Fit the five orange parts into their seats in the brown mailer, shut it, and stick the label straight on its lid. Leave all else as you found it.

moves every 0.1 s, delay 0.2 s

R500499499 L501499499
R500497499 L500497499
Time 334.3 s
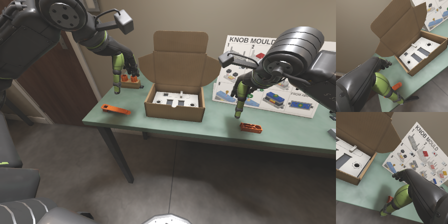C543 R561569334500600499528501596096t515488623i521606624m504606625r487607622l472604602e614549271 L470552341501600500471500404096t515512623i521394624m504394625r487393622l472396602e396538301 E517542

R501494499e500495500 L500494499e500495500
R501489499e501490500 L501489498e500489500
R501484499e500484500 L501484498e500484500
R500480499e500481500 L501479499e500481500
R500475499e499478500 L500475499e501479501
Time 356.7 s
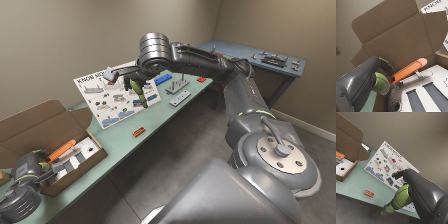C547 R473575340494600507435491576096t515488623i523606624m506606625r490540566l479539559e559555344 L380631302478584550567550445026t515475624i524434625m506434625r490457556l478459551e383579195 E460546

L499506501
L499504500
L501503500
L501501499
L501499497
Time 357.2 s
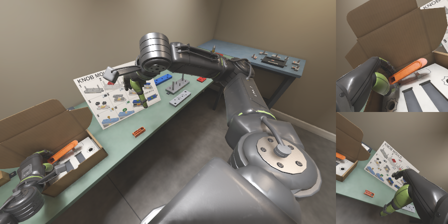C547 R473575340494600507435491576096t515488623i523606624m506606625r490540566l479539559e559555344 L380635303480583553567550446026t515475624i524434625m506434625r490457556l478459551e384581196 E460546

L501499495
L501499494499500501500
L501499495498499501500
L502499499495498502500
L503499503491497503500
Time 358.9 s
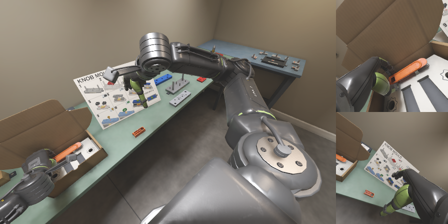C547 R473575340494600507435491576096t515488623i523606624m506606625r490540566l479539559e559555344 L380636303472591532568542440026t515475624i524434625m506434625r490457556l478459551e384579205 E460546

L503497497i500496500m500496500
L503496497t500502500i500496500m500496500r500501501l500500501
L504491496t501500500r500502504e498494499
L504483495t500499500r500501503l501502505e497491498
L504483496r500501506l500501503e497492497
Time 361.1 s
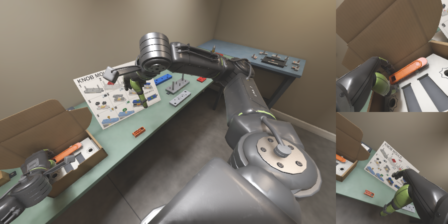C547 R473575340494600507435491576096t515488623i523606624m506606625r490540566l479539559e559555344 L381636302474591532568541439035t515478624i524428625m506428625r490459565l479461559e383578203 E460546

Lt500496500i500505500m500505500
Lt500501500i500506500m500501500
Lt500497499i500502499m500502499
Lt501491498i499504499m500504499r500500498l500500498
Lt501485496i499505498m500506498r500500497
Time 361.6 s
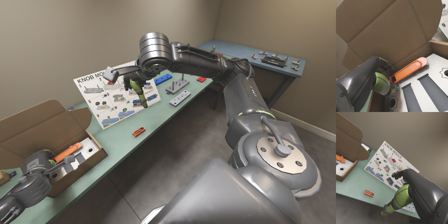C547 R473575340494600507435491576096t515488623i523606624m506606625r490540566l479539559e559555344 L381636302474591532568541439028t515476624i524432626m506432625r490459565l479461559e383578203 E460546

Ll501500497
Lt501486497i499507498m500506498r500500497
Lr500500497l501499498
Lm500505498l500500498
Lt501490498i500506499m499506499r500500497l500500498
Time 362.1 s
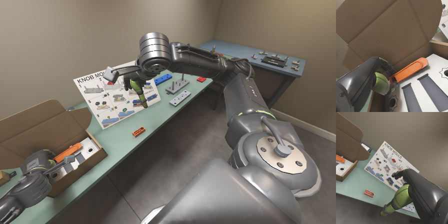C547 R473575340494600507435491576096t515488623i523606624m506606625r490540566l479539559e559555344 L381636302474591532568541439019t515470623i523435625m506435624r490459562l479461556e383578203 E460546

Ll500500498
R500499499 Lt501492498i500504499m500504499
Lt500497499i499501499m500501499r500500501l500500501
Lt500501500i499498500m501498500
Lt500503500i500496500m500496500
Lt500505500i500495500m500495500
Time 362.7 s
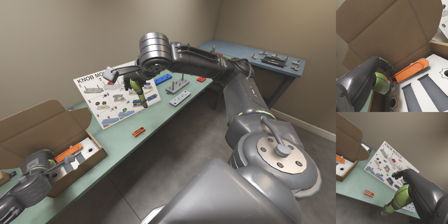C547 R473575340494600507435491576096t515488623i523606624m506606625r490540566l479539559e559555344 L381636302474591532568541439019t515470624i524436625m506436625r490460559l479460553e383578203 E460546

hold
Lt500503500
Lt500502500m500499500r500500501l500500501
R499500498t500505501i500492501m500494500 L501497499t500503500i500498500m500498500r500500503l500500502
R489506494503500502500t500512501i500485501m500488500 L503489496t500503501i500498501m500498501r500500504l500500503
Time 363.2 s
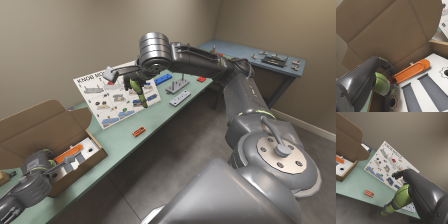C547 R473575340494600507435491576096t515488623i523606624m506606625r490540566l479539559e559555344 L381636302474591532568541439029t515475624i523431624m506430624r490460560l478460555e383578203 E460546

R477513489505500504500t500513501i501486501m500488500 L505480493r500500504
R467519485507499505500t500513500i501489500m500488500 L506474491e495486493
R461523483509499506500t500512500i500489500m500488500 L506469490t500504500i500495500m500496500r500500502l500500502
R459524482509499506500t500513500i500489500m500488500 L506461489500500499500t500504500
R459524482509499506500t500513500i500489500m500488500 L506454488499501498500m500496500
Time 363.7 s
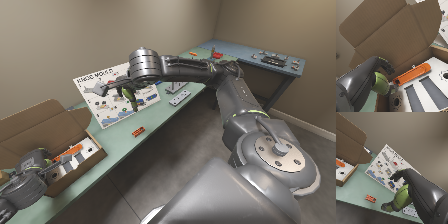C547 R466579337491599512435485575077t515500624i524590626m506594625r490540566l479539559e550559345 L382631301474591532568541439035t515478624i523428625m507428625r490460565l478460558e382575201 E460546

R460524482509498506500t500511500i500489500m500488500e459517494 L504450488496502498500l501501501e494471488
R460525482509498507500t500509500i500494500m500493500e461517492 L501450488494503497500e496467488
R460525483510499507500t500502500i500496500m500495500e460519488 L498449489493503496500e496469489
R459525483510499507500t500503500m500497500e460520485 L496450489493503495500e498471489
R459524483509499507500i500497499r500500499e463519483 L494450489493504495500
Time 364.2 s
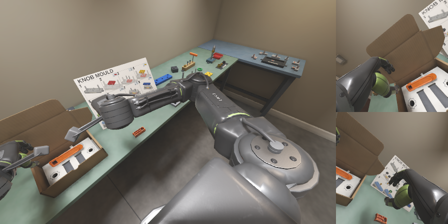C547 R443593328480594527436466569040t515519624i524573626m506575625r490540566l479539559e527568343 L385608295477593530568537436043t515482624i523424625m507424625r490460566l479461560e380561194 E460546

R460524483509498507500t501510498i499494499m500494499r500500497l500500498e465518481 L490451490493504495500
R460525483509498506500t500501500i500501500m500499500r499500500l500499500e466518478 L484453491492504494500
R460525484509499506500i500502500r500500501l500500501e466517475 L478458493492504494500
R461525485508499507500e469516474 L468468498493503495500
R464527487508499506500i500501500e473517473 L460480503493503495500
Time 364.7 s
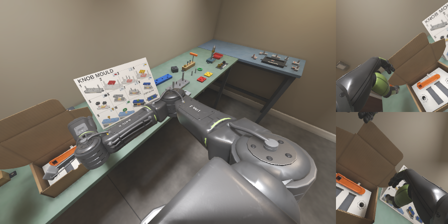C547 R417608319467584544440446559026t516527624i523568625m506569625r490540565l479539558e507579333 L379579289488598517566520427043t515482624i523423625m507423625r490460566l479461560e380547189 E460546

R474527493506499504500e481515478 L455493509492504495500
R485528499503499503500e490513484 L454503513493504496500
R493528504 L456510515493504496500
R496525505 L458512516493504496500
R499515503500500500500 L465512514495503497500
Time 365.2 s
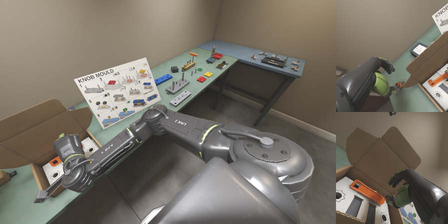C546 R401622314460575553444434551032t515523624i524571625m506570625r490540566l479539560e495587321 L359570290498600505562505422043t515482624i523423625m507423625r490460566l479461560e381542196 E460546

R501504501 L474510511496501498500
L486506505
L496502501
L500499500500501501500
hold
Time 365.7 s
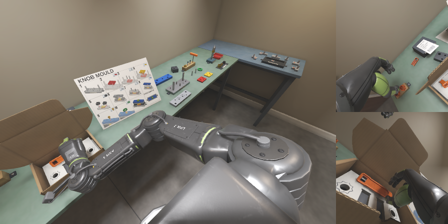C547 R399631315459574553444434550032t515523624i524571625m506570625r490540566l479539560e495591317 L340576297505600495558493419043t515482624i523423625m507423625r490460566l479461560e382543212 E460546

hold
hold
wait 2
R502498500 L503498500
L504498500
hold
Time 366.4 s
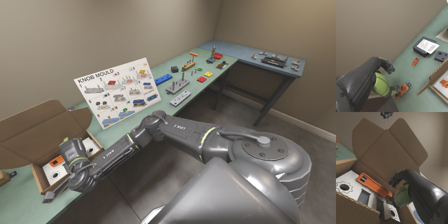C547 R399631315459574553444434550032t515523624i524571625m506570625r490540566l479539560e494591318 L339577297504600495558493419043t515482624i523423625m507423625r490460566l479461560e382543213 E460546

hold
R501498502497500498500t500502500i500498500m500499500
R501497504493500495500t500505499m500498499r500500499l500500499
R501497505490499492500t500501500m500499500r499500500l500499500
R500497506487499491500e501488509
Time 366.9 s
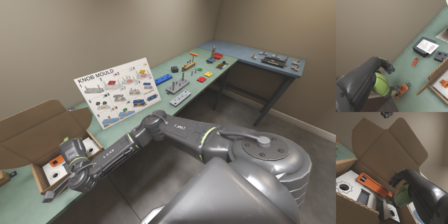C547 R399631315460576552444435552032t515524624i524570625m506570625r490540566l479539560e495590318 L339577297504600495558493419043t515482624i523423625m507423625r490460566l479461560e382543213 E460546

R500496507486499490500
R500496507486499490500
R500496506487499490500r501500500l500501500
R500497506487499490500
R500498507487499491500
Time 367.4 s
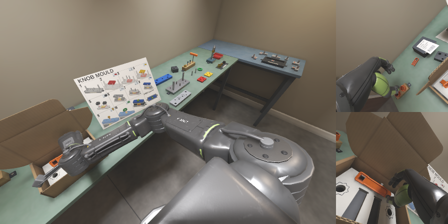C547 R399630318474591531434460563029t515525624i524569625m506569625r489540566l478538560e496585323 L339576297504600495558493419043t515482624i523423625m507423625r490460566l479461560e382543212 E460546

R500500507488500492500
R501505504492500494500
R500509501496500497500
R500512501e497502496
R501513501
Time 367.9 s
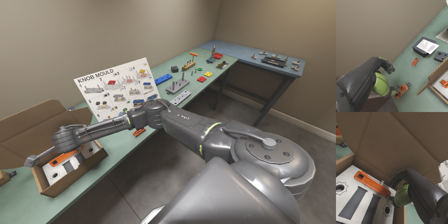C547 R399631320490599511428485568029t515525624i524569625m506569625r490540566l478539560e495581323 L339576297504600495558493419043t515482624i523423625m507423625r490460566l479461560e382543212 E460546

R501508500
hold
hold
Rt500505500i500496500m500495500
R502499500
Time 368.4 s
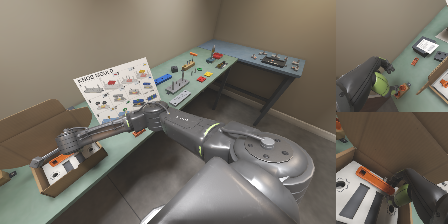C547 R398637320490599509428487568029t515525624i524569625m506569625r490540566l478539560e494583322 L339577297504600495558493419043t515482624i523423625m507423625r490460566l479461560e382543212 E460546

Rt500505500i500496500m500495500
Rt500504500i500496500m500495500
Rt500504500i500496500m500495500
Rt500504500i500496500m500495500
Rt500504500i500496500m500495500
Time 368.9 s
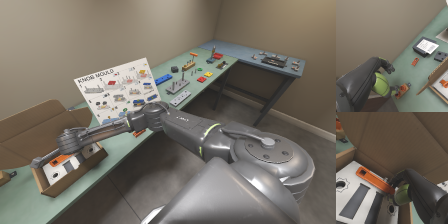C547 R398637320490599509428486568017t515531624i524563625m506562625r490540566l478539560e494583322 L339577297504600495558493419043t515482624i523423625m507423625r490460566l479461560e382543212 E460546

Rt500505500i500495500m500495500
Rt500505500i500495500m500495500
Rt500505500i500495500m500495500
Rt500500499i500495500m500499500
Rt500500499i500495500
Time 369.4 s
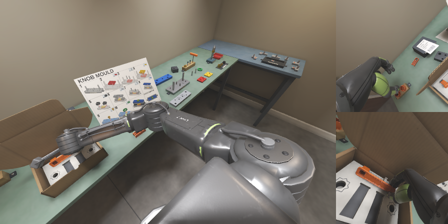C547 R398637320490599509428486568005t515536625i524557625m506555626r490540566l478539560e494583322 L339577297504600495558493419043t515482624i523423625m507423625r490460566l479461560e382543212 E460546

Rt500509498i499498499m500496498r500500499l501500499
Rt501516496i499496498m500493497r500500497l501500497
Rt502521493i498494497m500491496
Rt502518493i498492497r500500497l501500497
Rt502518493i498491496m499491495r500500497l500500498
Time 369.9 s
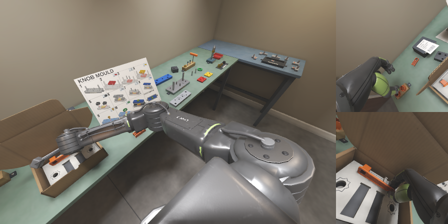C547 R398637320490599509428486568000t515539625i524554626m506553625r490540564l479539558e494583322 L339577297504600495558493419043t515482624i523423625m507423625r490460566l479461560e382543212 E460546

Rl500500498
Rr500500497l500500498
R502497500t502512496i498493498m499494498l500501498 L503498499
R503488499r500500497l500501498 L512491497502504503500
R504477497i498493497m499494497l500501498 L522484495504508507500
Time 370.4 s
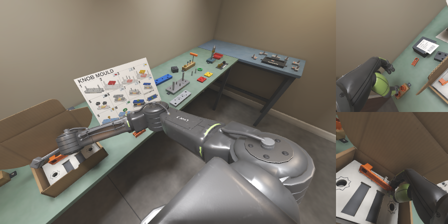C547 R398637320490599509428486568000t515539624i524554625m507552625r491540560l479540554e494583322 L339577297504600495558493419043t515482624i523423625m507423625r490460566l479461560e382543212 E460546

R505472496499500500500r499501498l500501498 L532479493505510509500
R507471495498500499500 L538478492506512509500
R508472496493501498500 L540482491506513510500
R509476495487503497500i499492497m499495498r500501499l500501499e501488506 L540488492506513510500
R510481494482505497500e502490506 L540494492506513509500e500503474
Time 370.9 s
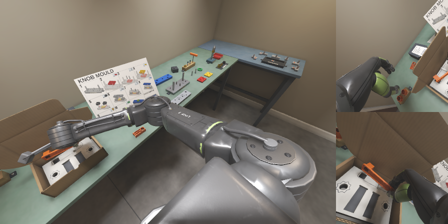C547 R400626319491599508428488569000t516539625i523555625m507552625r490541557l478541552e495579325 L351569295492600502545506411043t515482624i523423625m507423625r490460566l479461560e381543200 E460546

R511484494479505496500 L542500492506514509500e501503475
R511487494478505496500r500502499 L542506491506513510500
R511490494478505496500 L541513491506513510500
R511491494478505495500 L535520493505512509500
R510491493478505495500 L526525495504510507500
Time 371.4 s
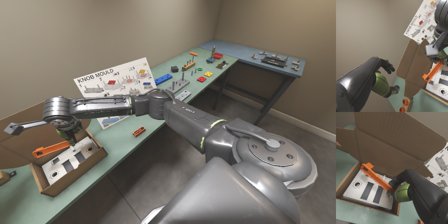C547 R405615314497596472435520573000t516539625i524555625m506552625r490542556l478542551e497575328 L375567290474595520516524404043t515482624i523423625m507423625r490460566l479461560e381545186 E460546

R510492493478505495500 L511526498503506504500
R510493493478505496500 L500525501
R510493492478506496500 L498515501
R511493491478506495500 L500504500
R511493490478505496500
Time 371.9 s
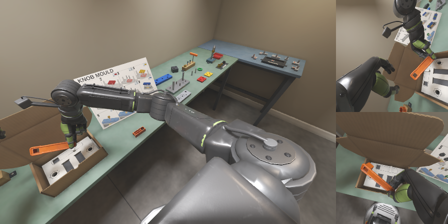C546 R410610309500579438444551565000t516539625i524555625m506552625r490543556l478542551e499578329 L383580289469591529502531405043t515482624i523423625m507423625r490460566l479461560e381552179 E460546

R510493489478505496500
R509494488478505495500
R506493485479505496500
R496490479482504497500
R486487476486503497500
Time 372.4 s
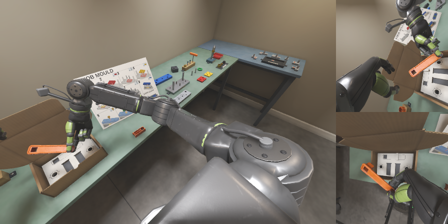C547 R415606302497543410457581540000t516539625i524555625m506552625r490543556l478542551e501583327 L382581289469591528502531405043t515482624i523423625m507423625r490460566l479461560e381552178 E460546

R477485480
R474486488498500500500
R483491495
R494496499
hold
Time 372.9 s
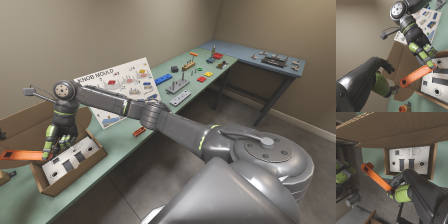C546 R405599293495527404461588527000t516539625i524555625m506552625r490543556l478542551e492582321 L382581289469591528502531405043t515482624i523423625m507423625r490460566l479461560e382552178 E460546

hold
hold
R501499499
hold
hold
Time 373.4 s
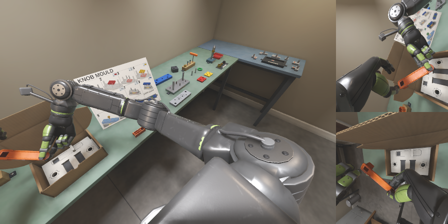C547 R403598292495527404461588527000t516539625i524555625m506552625r490543556l478542551e490580320 L382581289469591528502531405043t515482624i523423625m507423625r490460566l479461560e381552178 E460546

L500508500500502497500
L499516501500504494500
L498519500500504494500
L498518500501504495500
L499516501
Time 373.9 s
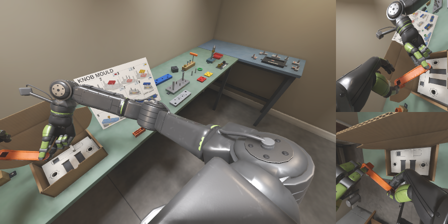C547 R403598292495528404461588527000t516539625i524555625m506552625r490543556l478542551e490580320 L382586290475592530500531405043t515482624i523423625m507423625r490460566l479461560e382553177 E460546

L499513502
L500507501
hold
hold
Lt500494500i500505500m500505500
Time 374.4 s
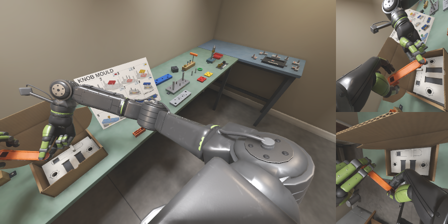C547 R403598292495528404461588527000t516539625i524555625m506552625r490543556l478542551e490580320 L381593290479593531499531405043t515482624i523423625m507423625r490460566l479461560e382556177 E460546

hold
Li500505500m500505500
Lt500495500i500505500m500505500
Li500505500m500505500
Lt500496500i500505500m500505500
Lt500495500i500505500m500505500
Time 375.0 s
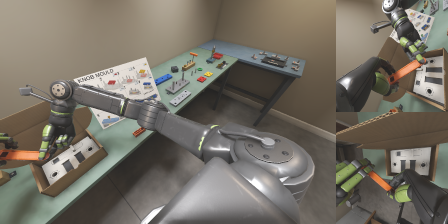C546 R403598292495528404461588527000t516539625i524555625m506552625r490543556l478542551e490580320 L380593290479593531499531405031t515476624i523430625m507430625r490460566l479461560e382556176 E460546

Lt500498500i500501500m500501500
Lt501492498i500503499m500503498r500500499l500499499
L502499500t501485496i499506498m499506497r500500497l500500497
Lt502482495i499508498m499508497l501500497
Lt501484495i499508498r500500497l501500497
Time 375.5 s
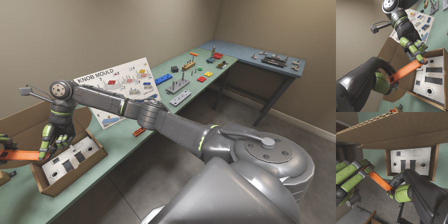C546 R403598292495528404461588527000t516539625i524555625m506552625r490543556l478542551e490580320 L380593290479593531499531405026t515474625i524433626m507433626r490460566l479461560e382556176 E460546

Lt502484495i499509497m500509497r500500497l501499497
hold
Lr499500497l500500498
Rt501509497i498493498m500496498 Li499509498r499500497l500500498
Rt500503499i499498499m500498499
Rt500499500i500501500m500501500 Lr500499498l500499498
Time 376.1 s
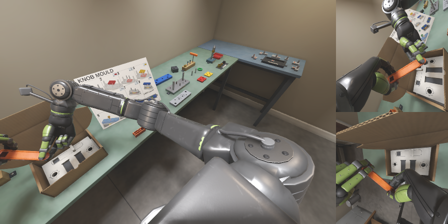C546 R403598292495527404461588527000t516539625i524555625m506552625r490543556l478542551e490580320 L381593290479593531499531405022t515471624i523434625m506434625r490460560l479460554e382556176 E460546

Rt500497500i500503500m500503500
Rt500495500i500505500m500505500
Rt500492500i500508500m500510500r500498504l501498503 Lr500499499l500499499
Rt500495500i500505500m500508500l500499503
Rt500498500i500502500m500504500r500498507l500499504
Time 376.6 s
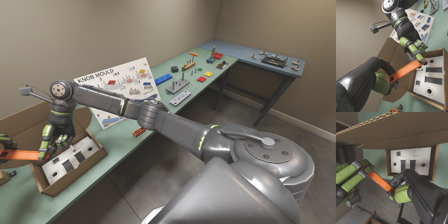C546 R403598292495527404461588527006t515535625i524558626m507555625r490543556l478542551e490580320 L381593290479593531499531405022t515471624i523434625m506434625r490459557l479459552e382556176 E460546

R503499500t500497500i500504500m500505500l500499502 Lr500499499
R512502504t500494500i500506500m500507500r500500504l501497504e510503507
R523505508i500506500r500500502l501498503
R529506509r500500502
R532505507r500500502l500500501 L502500501500499500500
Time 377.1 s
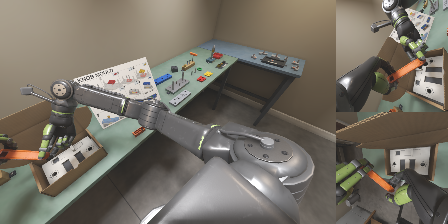C546 R405599293495528404461588527023t515528625i524566626m507566625r490540563l478539556e492581322 L381593290479593531499531405022t515471624i523434625m506434625r490458556l478459551e382556177 E460546

R539505503501500500500l500500501 L502505502503494498500
R545504500504499501500t500495500i500504500m500504500 L503510504506489496500
R542500507512497503500t500492500i500507500m500507500l500501501 L505516506510484495500
R535495516520494505500 L506520507512481494500
R529492523526493506500 L505521508513480493500
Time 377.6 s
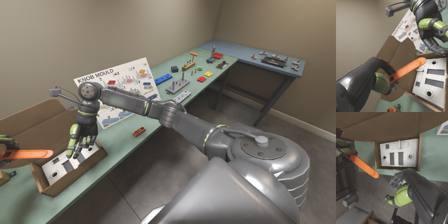C547 R424603296495530405461587530031t515524625i524570626m507570626r490540566l479538559e510590329 L381596291480592533508535407022t515471624i523434625m506434625r490458556l478459551e382558177 E460546

R528491526529493506500t500499500 L505521508513480493500
R527490526530492507500 L505521508513480493500e504530515
R527491525530492507500 L506520508513480493500
R527492523530493507500 L506520508513480493500
R526492523529493507500 L505522508512482494500
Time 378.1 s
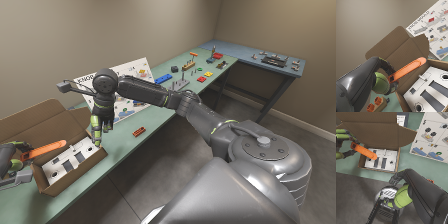C547 R440601309499571430446559560044t515517625i524576626m507576626r490541566l478539559e524583338 L383608296477586545545550426022t515471624i523434625m506434625r490458556l478459551e383574182 E460546

R527492523529492506500 L500528508508488496500
R527492524530493506500 L494532509
R526494523528493507500 L492532508501498500500e506513509
R524495520526493506500 L493528506t501485496r499499500
R519496515520495504500 L496515503
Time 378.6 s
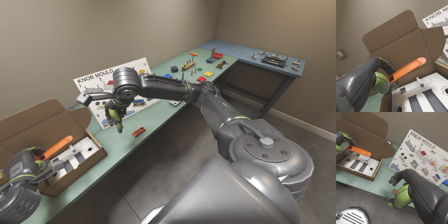C547 R453598322495596473433517572044t515517625i524576626m507576626r490541566l478539559e540576343 L383620300473581552566555449022t515471624i523434625m506434625r490458556l478459551e388590190 E460546

R513497509513497503500
R507498505507498502500e513496499
R503499502504499501500
R501499500 L500499500
hold
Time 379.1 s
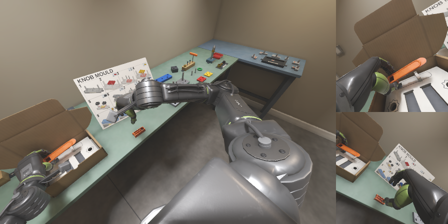C547 R462596333487599510426483566044t515517625i524576626m507576626r490541566l478539559e554574342 L381630302472580553567556450022t515471624i523434625m506434625r490457556l478459551e389593192 E460546

hold
hold
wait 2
L500499498
R500499498
L500499499
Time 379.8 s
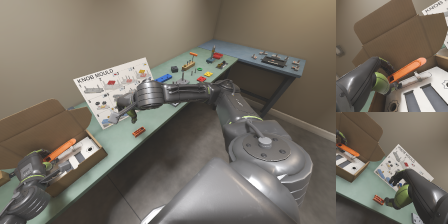C547 R462596333486598511426482565044t515517625i524576626m507576626r490541566l478539559e555574342 L381630303472580552567556450022t515471624i523434625m506434625r490457556l478459551e389593192 E460546

hold
hold
L499503502502502499500
L497507504504503498500
L496510503504502498500
L498509503503502499500
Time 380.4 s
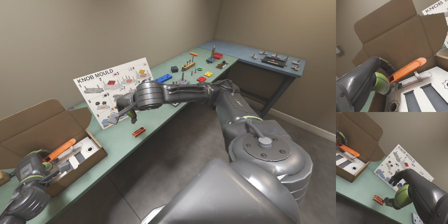C547 R462596333486598511426482565044t515517625i524576626m507576626r490541566l478539559e554574342 L380631303473580554566556450022t515471624i523434625m506434625r490457556l478459551e389593192 E460546

L499506502
L500504501501500500500
L501502500
L500501499
L500500497
